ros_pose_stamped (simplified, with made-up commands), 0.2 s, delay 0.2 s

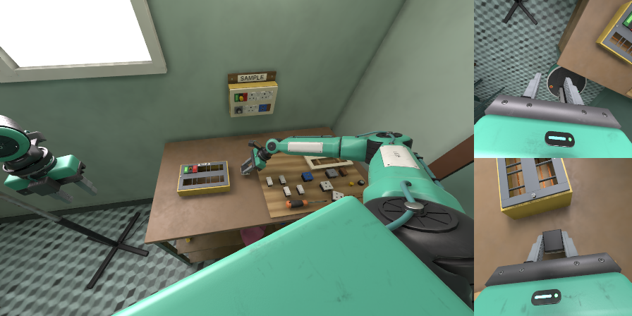R 575 -280 47, 23 60 -77, 93 -36 0, 37. L 497 277 317, 0 1 -100, -1 -100 -1, 48. Base. Head -24 49. Camera 126 -32 713, 60 -27 -75, -41 -91 0
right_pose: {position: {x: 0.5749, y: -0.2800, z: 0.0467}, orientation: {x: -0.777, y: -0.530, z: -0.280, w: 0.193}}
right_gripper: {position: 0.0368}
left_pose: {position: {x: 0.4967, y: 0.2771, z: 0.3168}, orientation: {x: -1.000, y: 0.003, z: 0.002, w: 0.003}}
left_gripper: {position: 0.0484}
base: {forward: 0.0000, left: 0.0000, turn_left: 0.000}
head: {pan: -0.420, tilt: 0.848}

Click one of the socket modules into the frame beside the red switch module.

right_pose: {position: {x: 0.5726, y: -0.3065, z: 0.0611}, orientation: {x: -0.810, y: -0.552, z: -0.163, w: 0.112}}
right_gripper: {position: 0.0268}
left_pose: {position: {x: 0.4968, y: 0.2774, z: 0.3167}, orientation: {x: -1.000, y: 0.003, z: 0.001, w: 0.003}}
head: {pan: -0.418, tilt: 0.849}
